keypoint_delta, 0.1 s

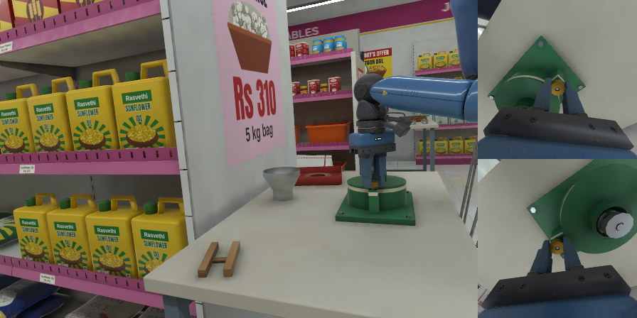R 392 204 974, 0 100 0, -71 0 -70, 25. L 313 204 808, 0 100 0, -98 0 -21, 25. Base. Camera 1140, -1 14 99, 100 9 0

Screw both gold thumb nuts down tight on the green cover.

R500501501500500478501500521 L500501500511500518488500482 B500500500
